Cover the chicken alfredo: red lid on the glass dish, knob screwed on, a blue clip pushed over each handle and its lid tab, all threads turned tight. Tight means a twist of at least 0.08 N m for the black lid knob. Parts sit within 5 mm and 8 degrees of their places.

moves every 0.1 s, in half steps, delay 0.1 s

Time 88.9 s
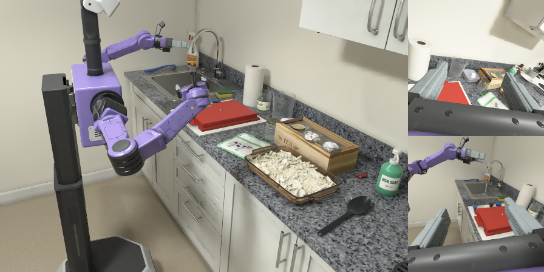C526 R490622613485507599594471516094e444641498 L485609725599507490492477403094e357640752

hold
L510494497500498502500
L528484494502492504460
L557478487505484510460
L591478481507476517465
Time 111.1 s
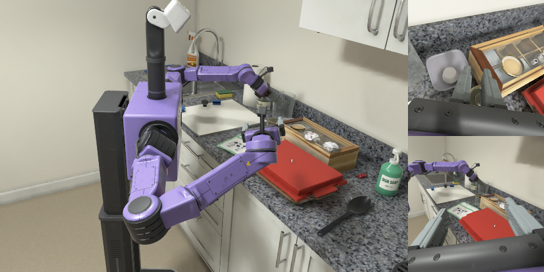C526 R549622521519507598594471484094e468642427 L597662671580559492489500401020e472639696

L474476526500500504540
L450466552501500510540
L428466574501502516540
L409474592502502522512
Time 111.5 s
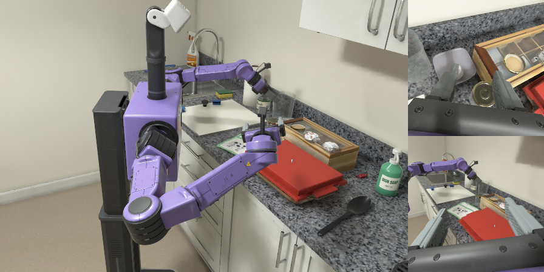C526 R549622520519507598594471484094e468642427 L592658676578562492490500401068e469642696

L400482600502504528500
L398492604504504530500
L396498605505504532500
L396504605505502534500
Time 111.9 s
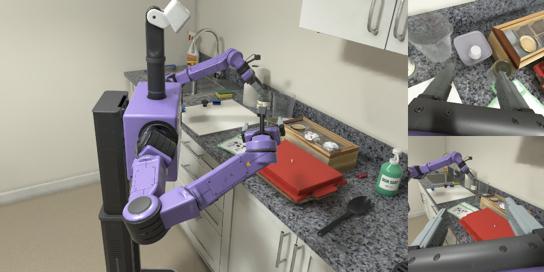C526 R549622521519507598594471484094e468641427 L576655692568573492487500401071e463650694

L394506605505502534500
L394510605505502536500
L394514605505502534500
L394518605505502534500
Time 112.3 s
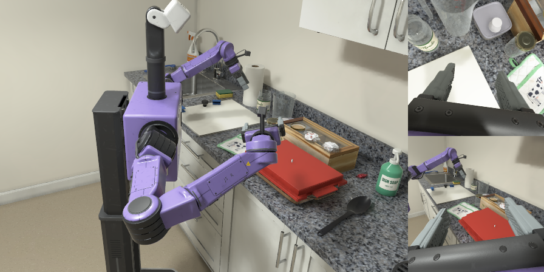C526 R549622520519507598594471484094e468642427 L558656710553584493486500401071e458650694

L394522605505502534500
L394526605505504536500
L396532605507504536500
L396538605507502534500
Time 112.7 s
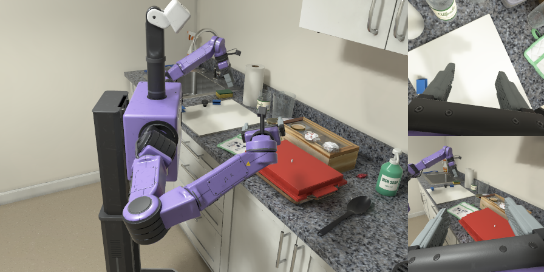C526 R549622521519507598594471484094e468642427 L538660729534594494484500401071e455646694

L398544602507502534500
L400550600507502534500
L401558596507504534500
L409570590507502534500
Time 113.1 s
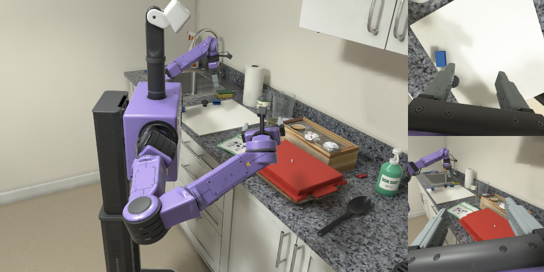C526 R549622521519507598594471484094e468642427 L523667744519598496483500402071e454643694

L416580581507502532500
L437574561506502524500
L457560544505502516500
L478538522
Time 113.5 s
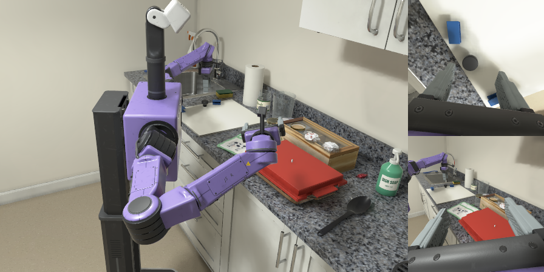C526 R549622521519507598594471484094e468642427 L511679757503600499481499402071e455641695

hold
L496504502502500502500
hold
hold
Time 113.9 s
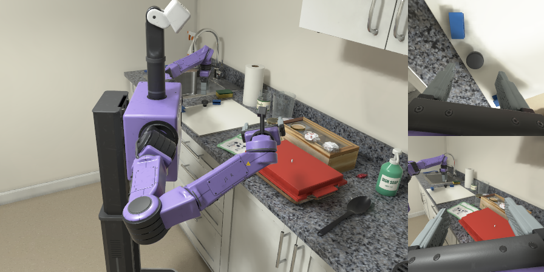C526 R549622520519507598594471484094e468642427 L508683759500600500481500402071e456642695

hold
L502518500
L502536500
L502560502
L502572502498500500500
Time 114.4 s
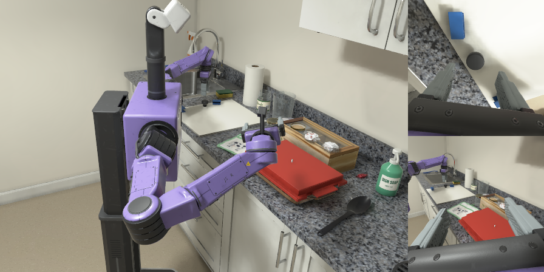C526 R549622520519507598594471484094e468642427 L509685759500600500481500402071e455642695

L500576502
L500568502
L500552500
L500534500
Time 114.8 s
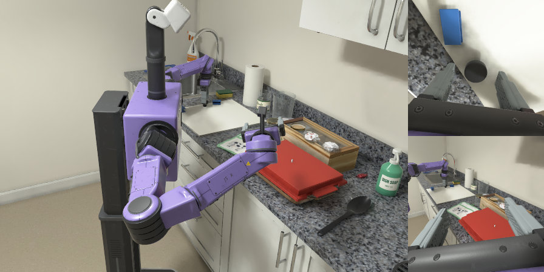C526 R549622521519507598594471484094e468642427 L509697759500600499481499402071e456645694

L500518500
hold
hold
hold
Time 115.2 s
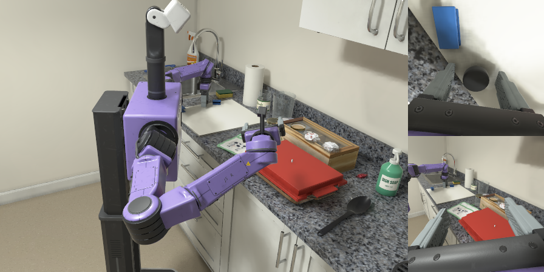C526 R549622521519507598594471484094e468642427 L509702759500600499481499402071e456646694

L500500500500500500460
L500500500500500500460
L500500500500500500460
L500500500500500500460
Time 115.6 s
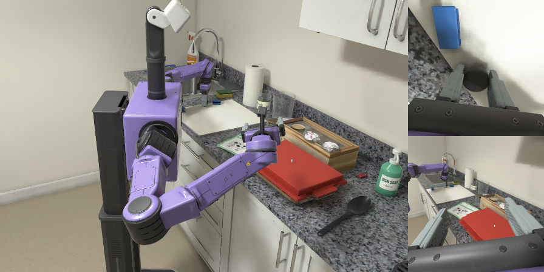C526 R549622521519507598594471484094e468642427 L509702759500600499481499402039e456646694

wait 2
L500480500
L500460498
L503436490500498500500
L510422477500496500500
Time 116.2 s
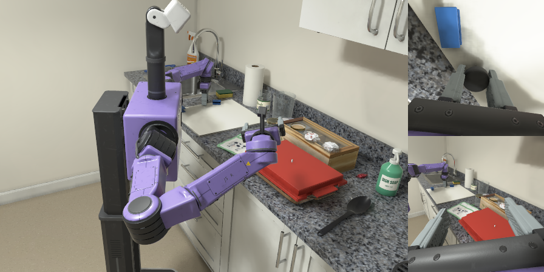C526 R549622521519507598594471484094e468642427 L509699759500600500481500402038e456646694

L522414450500490500500
L534414425500482502500
L544424402500474502500
L551434388500468502500
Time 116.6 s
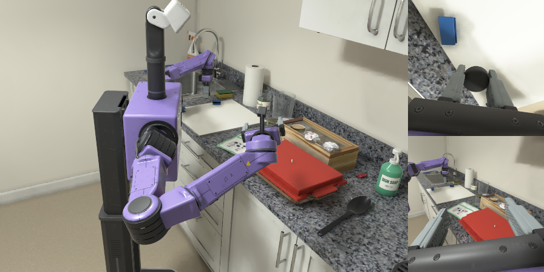C526 R549622521519507598594471484094e468641427 L512686753500600500486500401038e453644694

L553446379498462500500
L554454375498460500500
L556462375498458500500
L556468373498458500500
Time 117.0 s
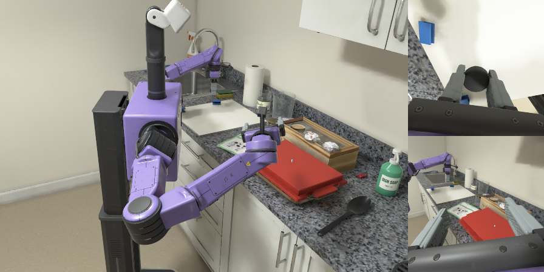C526 R549622521519507598594471484094e468641427 L521676734500600501506501400038e451644693

L558472371498458500500
L558474369498456500500
L558478369498456500500
L558480369498456500500
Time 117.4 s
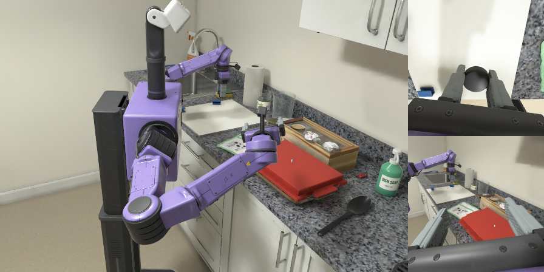C526 R549622521519507598594471484094e468641427 L530671713500600501530501405038e454645694

L558482371498456500500
L558484371498456500500
L558486369498456500500
L558488369500456500500
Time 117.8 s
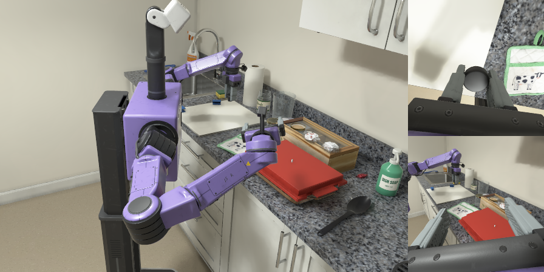C526 R549622521519507598594471484094e468641427 L541667689499600500556500417038e465642696

L558490369500456500500
L558492369500456498500
L558494369498456498500
L558496369498456498500
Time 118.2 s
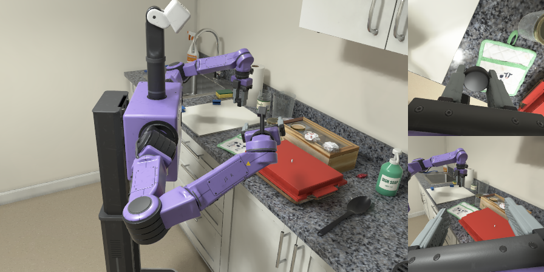C526 R549622521519507598594471484094e468641427 L549666670499600501573501431038e474635695

L558496367498456500500
L560498367498456500500e599444462
L560500367498454498500
L560502367498454498500
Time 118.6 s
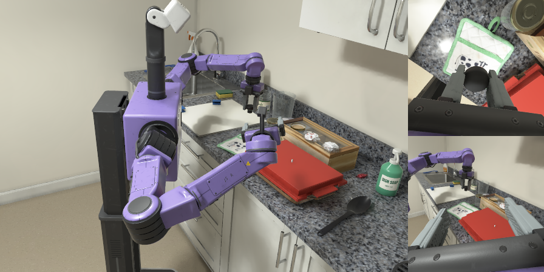C526 R549622521519507598594471484094e468641427 L559665648499600501588501452038e489623691

L558504367498456498500
L558504369498456500500
L558506369498456500500
L560508369498456498500
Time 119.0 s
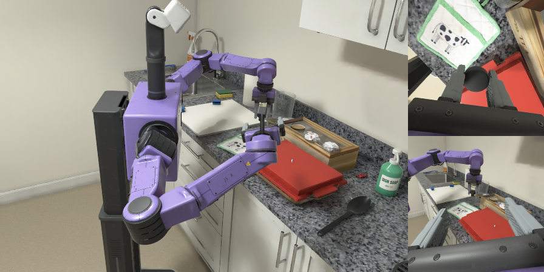C526 R549622521519507598594471484094e468641427 L569665626499600501597501476038e506617681

L560510367498456498500
L560512367498454498500
L558516369498454498500
L558518369500456498500
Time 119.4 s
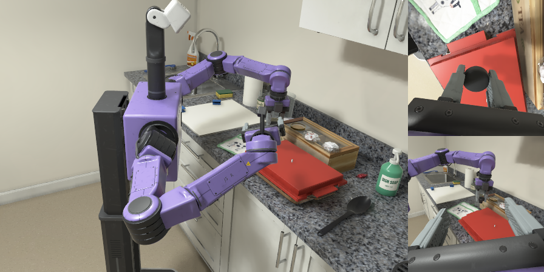C526 R549622521519507598594471484094e468641427 L579667605499600500600501501038e522615666

L556524373500458498500
L553526379500462498500
L544528402498472498500
L532526427498482498500
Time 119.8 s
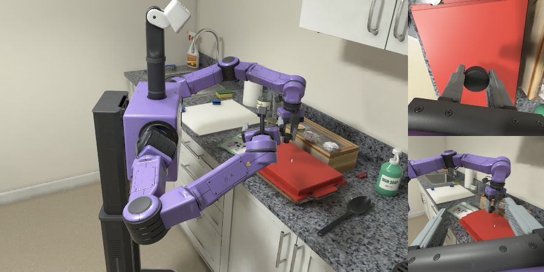C526 R549622520519507598594471484094e468641427 L588670584499600500597501525038e533617647

L519516460
L509508481
hold
hold
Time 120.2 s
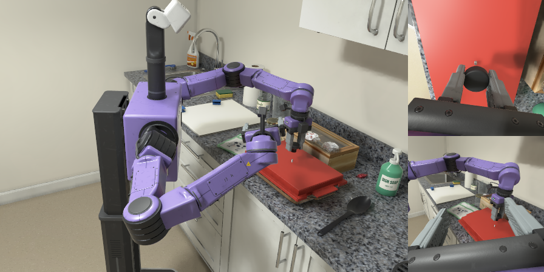C526 R549622520519507598594471484094e468641427 L592673574500600500595500532038e536619637

hold
hold
L507500489
L513500481
